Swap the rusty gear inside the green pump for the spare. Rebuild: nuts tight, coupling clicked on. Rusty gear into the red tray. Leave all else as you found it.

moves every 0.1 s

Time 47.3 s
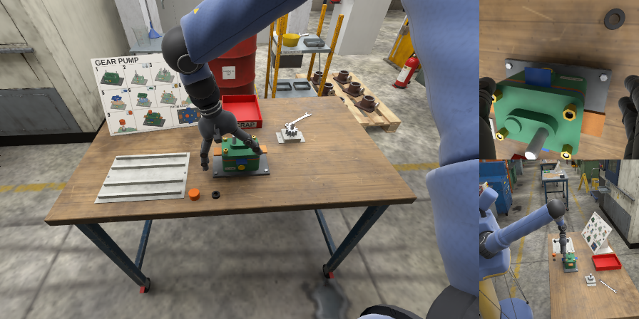C545 R498624378527596501404527496152t500407676i515591678m485590678e566484366 E488545

R493499521
R491493513t500508503
R496484497t500511505
R501486484t500511505e507491494
R502502478t500509504
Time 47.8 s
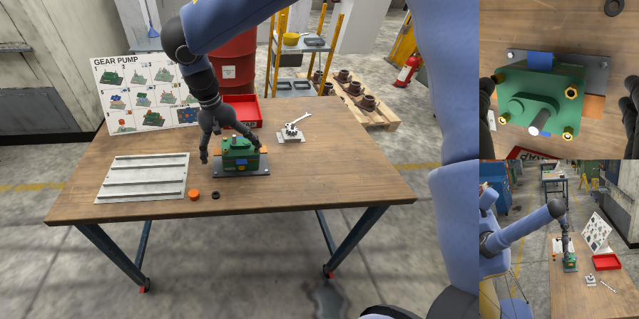C545 R497621380526597501404526495152t500410677i515591678m485590678e567481363 E488545

R502513487t500501500
R502511504t500501500
R499504517t500499500
R493500521t500502501
R491494513
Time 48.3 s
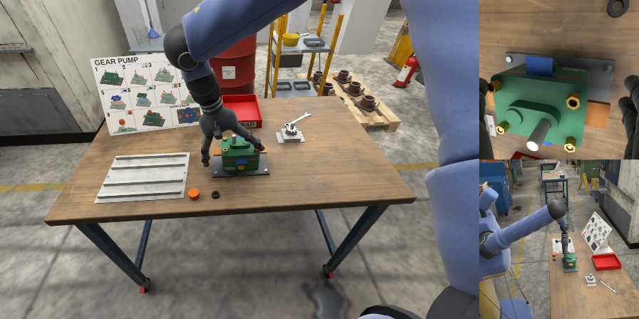C545 R497624382526596501404526497152t500401673i515591678m485590678e565484366 E488545

R496484497t500510505
R501486484t500511505e507490494
R502502478t500509504
R502513487t500501500
R502510504
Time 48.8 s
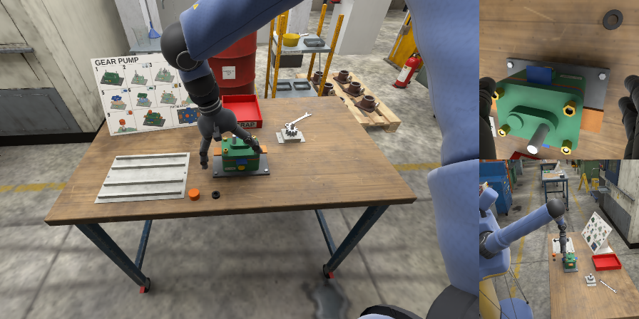C545 R497623377526596502404526496152t500410677i515591678m485590678e566483365 E488545

R499504517t500500499
R493500521t500502501
R491494513
R496484497t500510505
R501486484t500511505e507491494
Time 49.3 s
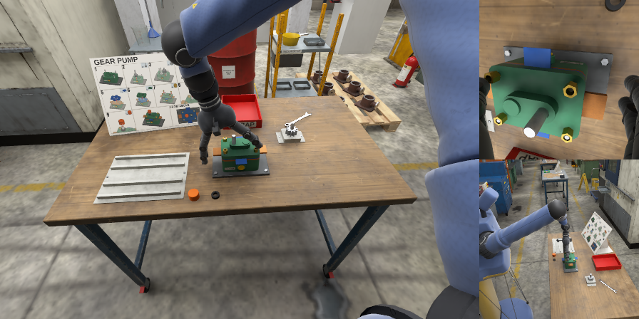C545 R496623382526597501404526496152t500403674i515591678m485590678e566483364 E488545

R502502479t500509504
R502513487t500501500
R502510504t500500499
R500504517t500499500
R493500521t500501501
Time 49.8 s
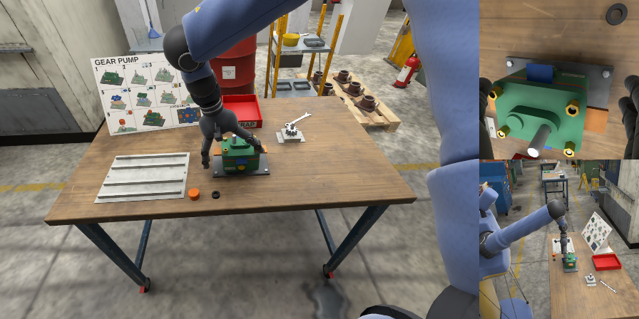C545 R498624379526596501404526497152t500403674i515591678m485590678e567484366 E488545

R491494513t500506503
R496484497500498500500t500510505e502490495
R501486484t500511505e507490494
R502502479t500509504e504502501
R502513488t500501500e501511506
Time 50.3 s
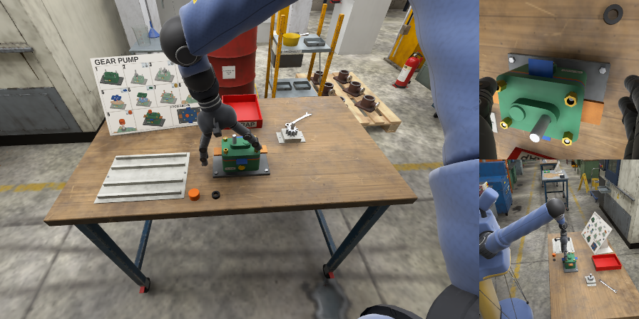C545 R497621378526596502404526495152t500409677i515591678m485590678e567482364 E488545

R502510505t500500499e502509505
R499504517e502507504
R493500520t500502501e497505503
R491494512t500506503e497499500
R498484498t500509505
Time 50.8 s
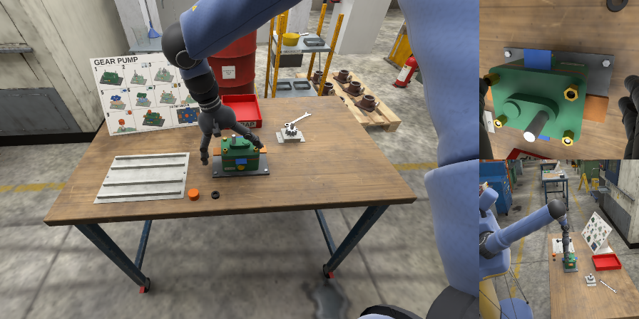C545 R496623383527596501404527496152t500402674i515591678m485590678e564483365 E488545

R503480490t500510505
R503487492t500507503
Rt500500499
Rt500497499
hold
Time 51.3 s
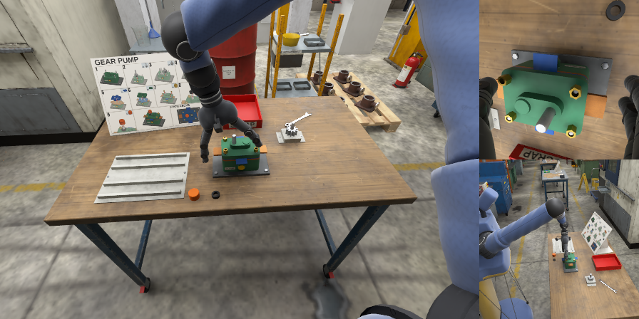C545 R497618381526597502404526495152t500411678i515591678m485590678e567480363 E488545

Rt500498499
R500498496
R500498487
R500501480
R499510486
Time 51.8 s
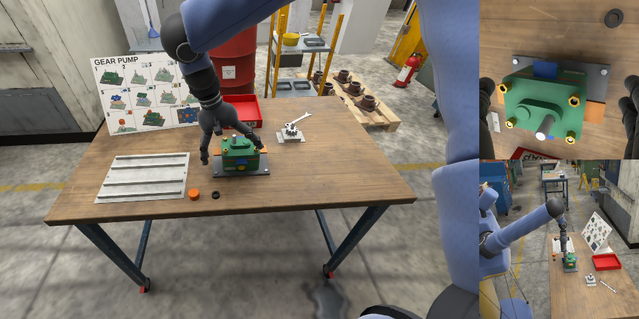C545 R498619376526597502404526495152t500408676i515591678m485590678e568480363 E488545

R498518498
R499515510e498511507
R500505516e500505503
R496498519t500502501e499501501
R491497518500498501500t500506503
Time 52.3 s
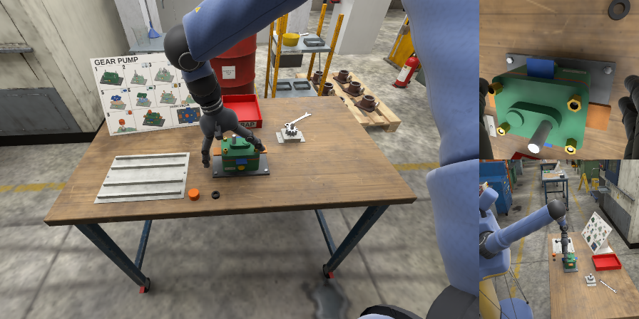C545 R498624381526596501404526496152t500402673i515591678m485590678e566484365 E488545

R492489511t500508504
R497482500t500509505
R503483480t500507503
R505492467t500501500e509494496
R504507476t500498499e502503502
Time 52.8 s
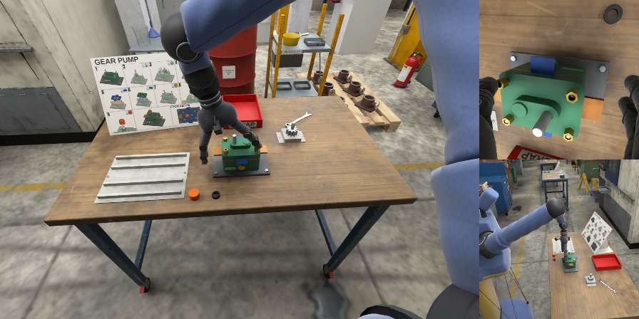C545 R497619377526597502403526495152t500412678i515591678m485590678e568480363 E488545

R500517495
R499515510t500498499
R499506517
R496499519
R492497518t500506503
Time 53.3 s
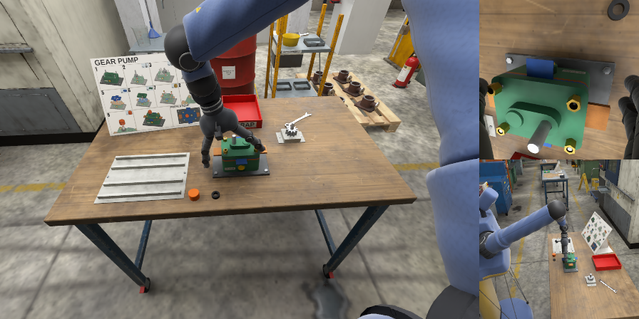C545 R497624381526597501404526496152t500401673i515591678m485590678e566484366 E488545

R492489511t500509504
R497481501t500509504e503489493
R503482481e508487492
R506492467t500500501e509494496
R503507475t500498499e503506503
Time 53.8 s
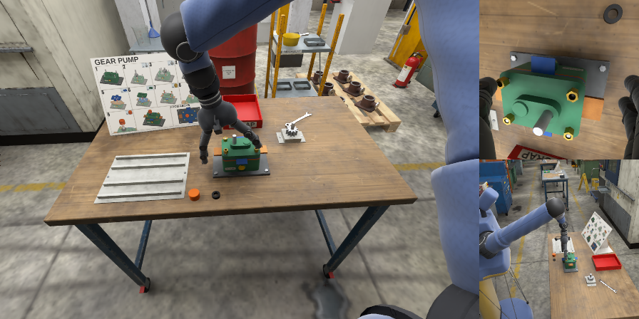C545 R497619377526597502403526495152t500410678i515591678m485590678e568480363 E488545

R500518495e497514508
R499515510
R499505517
R496499518
R492497518t500506503
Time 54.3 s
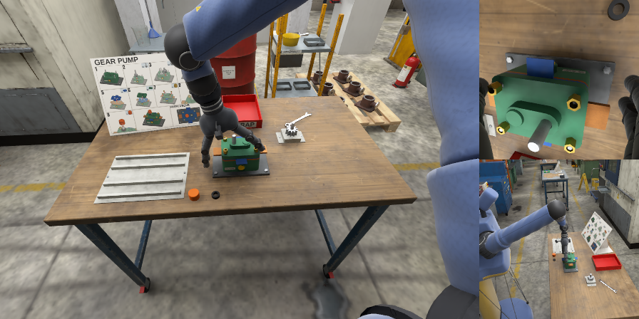C545 R497624381526597501404526496152t500402673i515591678m485590678e566484365 E488545

R492489511t500508504
R496482504t500508504
R500484499
Rt500499500
R500498499t500498499
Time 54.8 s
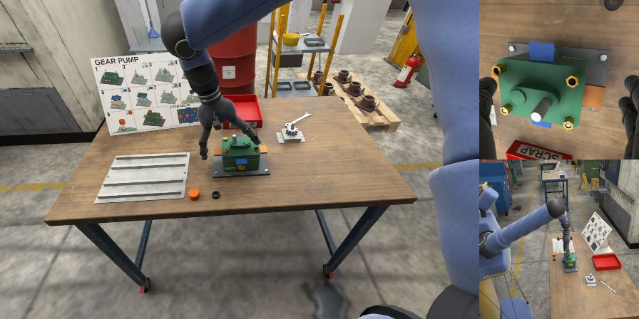C545 R496619384526597501403526495152t500410678i515591678m485590678e567482364 E488545

hold
hold
hold
R499496503e498498499
R499494510
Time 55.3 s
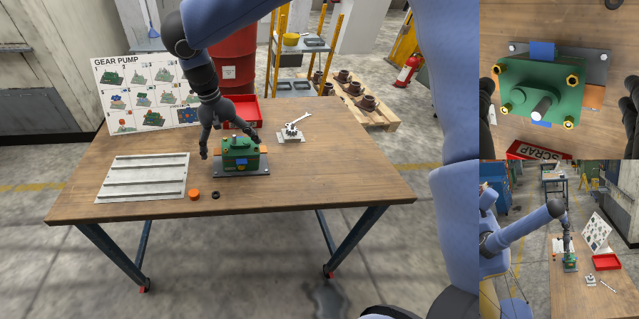C545 R496619385526597501404526495152t500408677i515591678m485590678e566481364 E488545

R499499517
R498508520
R498516514
R499519507
R501512508
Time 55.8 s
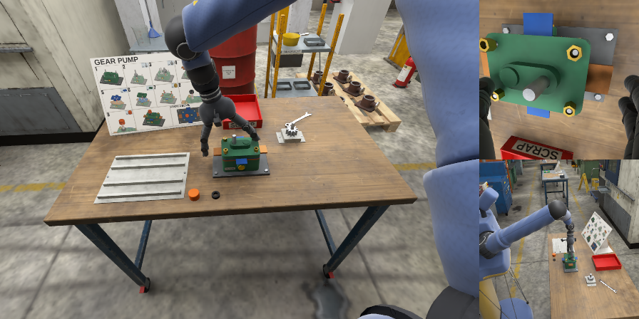C545 R496624392526597501404526495152t500408676i515591678m485590678e564485366 E488545

R502503514e497504502
R496499518
R490497516t500505502
R493489504500499500500t500508504
R500483490t500510505
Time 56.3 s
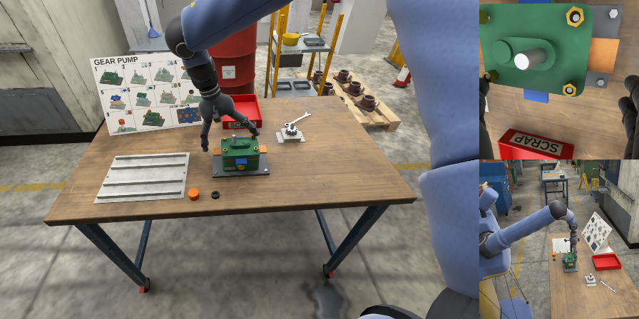C545 R495624399526597501404526495152t500402674i515591678m485590678e561486366 E488545

R503494479t500509504
R503510480t500505502
R502513495t500499499
R501507511e499507504
R495501519e494503502
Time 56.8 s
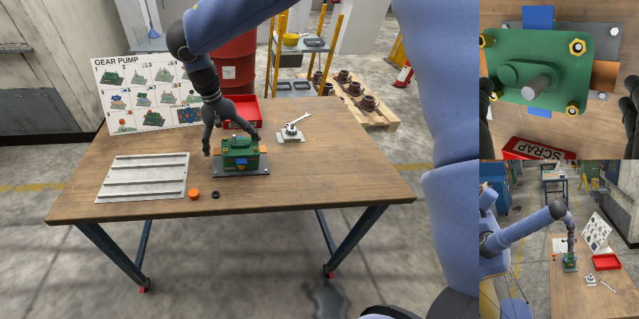C545 R497624394527596501404527496152t500407676i515591678m485590678e563486367 E488545

R489498517
R493489504t500508504
R500483490t500510505
R503494480t500509504
R502510481
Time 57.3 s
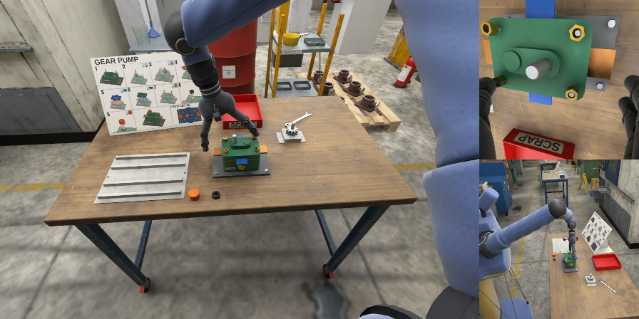C545 R496621395526597501404526495152t500410678i515591678m485590678e564484365 E488545

R502513495t500499500
R501507511
R495501519e495504502
R489498517t500505502e490502501
R492489504t500509504e497496498
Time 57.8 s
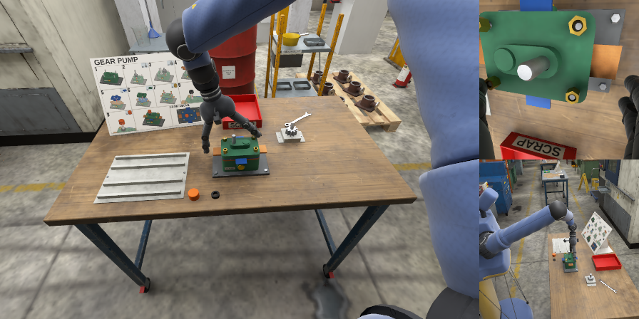C545 R495624399527596501404527496152t500400673i515591678m485590678e561486367 E488545

R500483490t500512505e508491495
R503494481t500511504
R502510481t500507502
R502513495t500499500
R501507511
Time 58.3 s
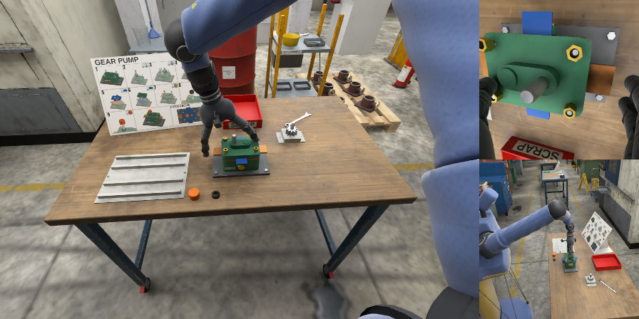C545 R496624393527596501404527495152t500410677i515591678m485590678e563486367 E488545

R496500520
R490497519t500503501
R492489505t500508503
R499483490t500510504e506489494
R503494480t500509504e508494497
